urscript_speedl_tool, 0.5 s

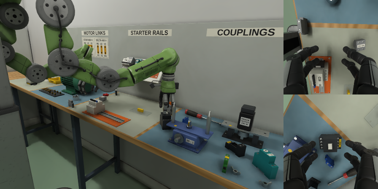R 129 341 845, 0 100 0, -10 0 100, 74, tips 18 -45 147, 18 45 146, -18 44 146, -18 -44 147. L -340 339 1133, 0 100 0, 62 0 79, 61, tips 19 38 147, 18 -39 147, -18 -39 147, -18 38 147. Base. Camera 439, 0 30 95, 100 -1 0

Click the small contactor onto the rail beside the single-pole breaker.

speedl(in_tool([0.003, 0.000, 0.012, 0.00, 0.00, 0.00]), a=5) # right
rq_move(131) # right
set_thumb([0.000, 0.016, 0.000]) # right
set_index([0.000, -0.017, 0.000]) # right
set_middle([0.000, -0.018, 0.000]) # right
set_ring([0.000, 0.016, 0.000]) # right
speedl(in_tool([0.000, 0.000, 0.000, 0.00, 0.00, 0.00]), a=5) # left
rq_move(131) # left
set_thumb([0.000, 0.000, 0.000]) # left
set_index([0.000, 0.000, 0.000]) # left
set_middle([0.000, 0.000, 0.000]) # left
set_ring([0.000, 0.000, 0.000]) # left
set_base([0.000, 0.000, 0.000])
